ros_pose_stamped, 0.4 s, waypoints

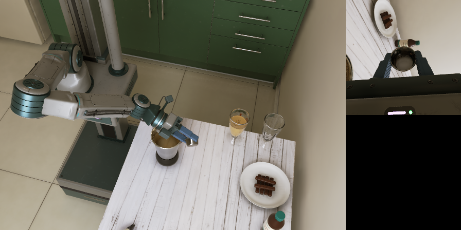R 243 555 247, 13 90 -41, 16 39 91, 45. Camera 862 646 1259, -57 -15 -81, -26 97 0
pose: {position: {x: 0.2435, y: 0.5547, z: 0.2469}, orientation: {x: 0.105, y: 0.834, z: 0.541, w: 0.012}}
gripper: {position: 0.0451}

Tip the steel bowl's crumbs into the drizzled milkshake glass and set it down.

pose: {position: {x: 0.3324, y: 0.4958, z: 0.2136}, orientation: {x: 0.316, y: 0.801, z: 0.497, w: -0.112}}
gripper: {position: 0.0354}
